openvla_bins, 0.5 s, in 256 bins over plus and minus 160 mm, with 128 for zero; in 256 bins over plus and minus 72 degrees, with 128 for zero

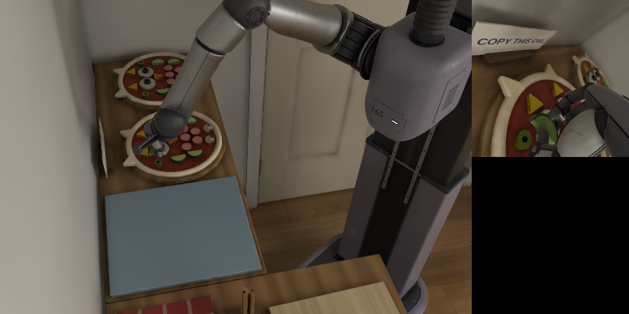R -199 -14 1308, -1 69 72, -48 -63 60, 8, tips 15 24 90, 15 53 92, 6 37 53, -8 35 48. Base. Camera 987, 1 -69 -72

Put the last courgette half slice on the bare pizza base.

143 68 192 128 143 144 0 128 128 128 128 128 128 128 128 128 128 128 128 128 128 128
